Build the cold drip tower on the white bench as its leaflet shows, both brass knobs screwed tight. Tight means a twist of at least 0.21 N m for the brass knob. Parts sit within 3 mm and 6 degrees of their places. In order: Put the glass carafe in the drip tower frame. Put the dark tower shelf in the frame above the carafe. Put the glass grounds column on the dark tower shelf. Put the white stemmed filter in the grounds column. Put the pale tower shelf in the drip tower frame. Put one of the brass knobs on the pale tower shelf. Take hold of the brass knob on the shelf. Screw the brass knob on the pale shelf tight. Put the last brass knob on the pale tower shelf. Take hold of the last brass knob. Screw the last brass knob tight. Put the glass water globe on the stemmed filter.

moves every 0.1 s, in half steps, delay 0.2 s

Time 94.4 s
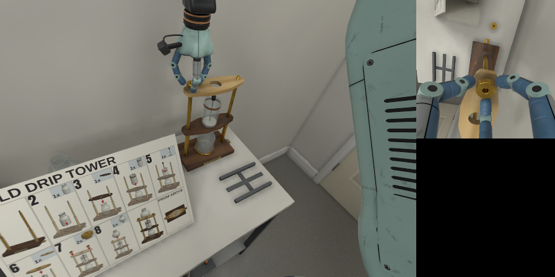C546 R500576377500600501468499595035t500474646i522513646m478513646e533488301

R500500500500380500500
R500500500500380500500
R500500500500382500500
R500498500500380500500
R500498500500382500500
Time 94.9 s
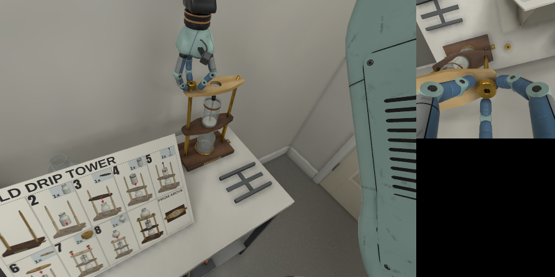C546 R500576378500600500401500512036t500474646i522513646m478513646e533488301

R500500500500380500500
R500500500500380500500
R500500500502382501500
R500500500502382501500
R500498500500392500500
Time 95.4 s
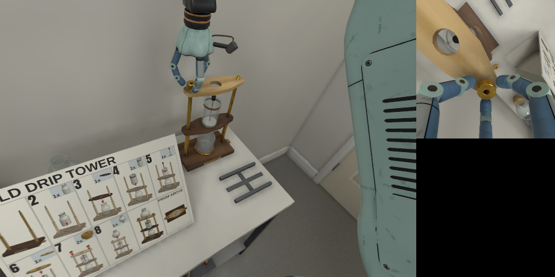C546 R500576378500600500446500416036t500474646i522513646m478513646e533488301

R500500500500430500500
hold
hold
hold
R500500500500502500500t500504500i493496500m504498500
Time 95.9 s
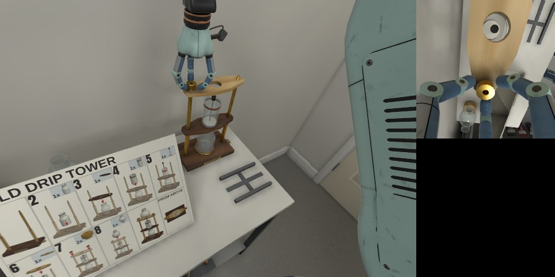C546 R500576378500600500519500402036t500474646i522513646m478513646e533488301

R500500500500506500500
R500500500500516500500t500504500i497498500m504497500
R500500500500530500500t500504500i497498500m504497500
R500500500500566500500t500504500i501500500m499500500
R500500500500598500500t500501500i499500500m502498499
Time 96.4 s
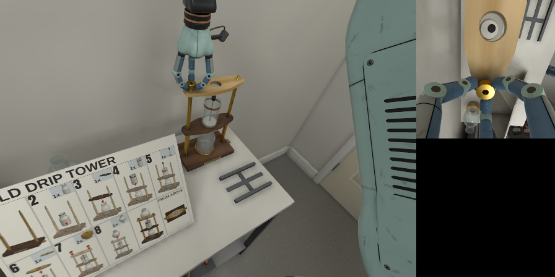C546 R500575377500600500510500401027t500479646i518510646m481512647e533488301

R500500500500612500500t500504498i492496497m509494496
R501500498498618499500t500509495i485492492m516491492
R500500500498618499500t500512494i481491490m518489490
R500500500500618500500
R500500500500618500500
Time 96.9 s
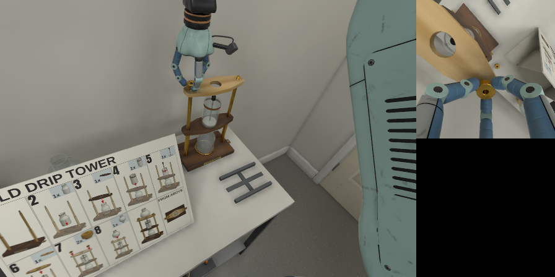C546 R500576377500600500425500434023t500482646i517508646m483511646e533488301

R500500500500618500500m515488491
R500498500500618500500
R500498500498618499500i482493490
R501500503498618499500
R501500503500618500500
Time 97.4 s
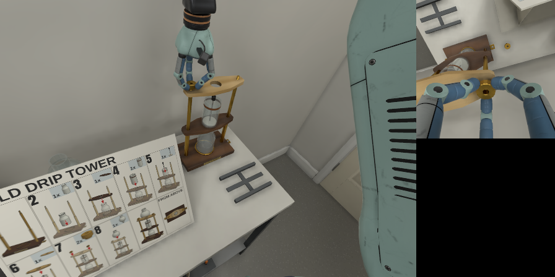C546 R499576377500600500407500538022t500482645i517508646m483511646e533488301

R502498501500616500500
R502498501500616500500
R502500501500618500500
R502500501500618500500i481494491
R502498501498616499500
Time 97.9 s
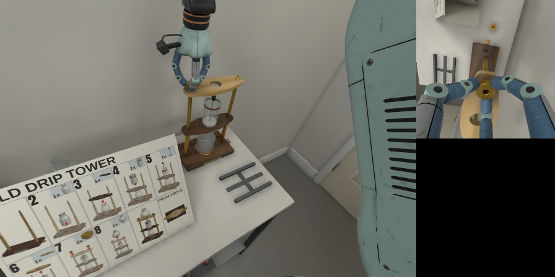C546 R499576377500600500493500600022t500482645i517508646m483511646e533488301

R502498501498618499500
R502500501500618500500
R502500501501616498500
R502498501498616499500
R502498501500616500500
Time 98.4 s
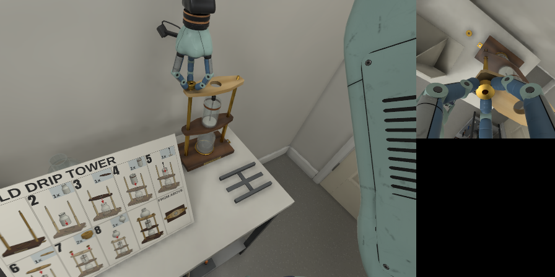C546 R499576377500600500586500551022t500481645i516508646m483510646e533488301

R503500499501616498500
R503500499500616500500
R502500501500616500500
R500498500498608499500
R500498500498568499500
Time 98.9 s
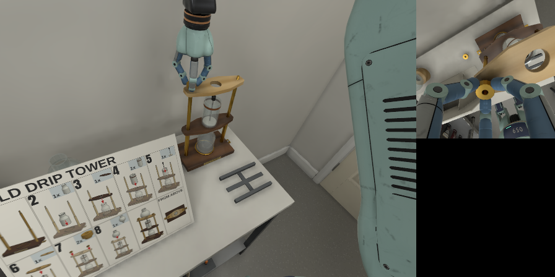C546 R500576378500600500584500447022t500481646i515508646m482510646e533488301

R500500500500524500500
Rt500509496i486495493m514491493
Rt500507497i488497495m511493495
Rt500505498i491497496m509494496
R500500500500496500500t500502499i497499499m503498499
R500500500500484500500t500499500i501500500m499500500
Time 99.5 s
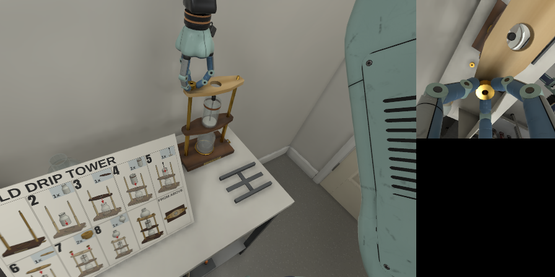C546 R500576378500600500556500417022t500481646i515509646m482510646e533488301

R500500500500444500500t500497500i502501500m498501500
R498500499500402500500t500496500i503502500m497502500
R498500499500386500500
R500500500502380501500t500499500m499501500
R500500500502382501500t500499500i503502500
